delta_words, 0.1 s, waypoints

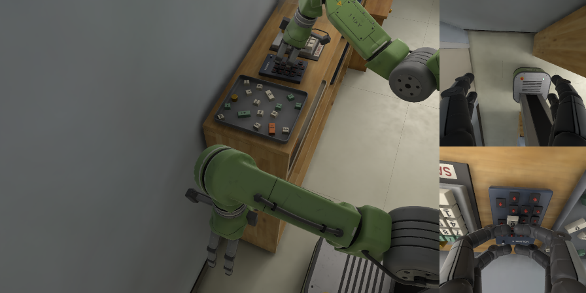R 127 711 801, -30 95 10, -32 0 -95, 3, tips 18 -10 130, 18 9 130, -18 10 130, -18 -10 130. L -32 686 248, 0 100 0, 43 0 90, 126, tips 18 74 147, 18 -74 147, -18 -74 147, -18 74 147. Base. Camera 749, -8 82 56, 100 9 0

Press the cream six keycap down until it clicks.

R down 9 tipright 1 open 1t500499501i500501501m500500500r500500500 L near 1
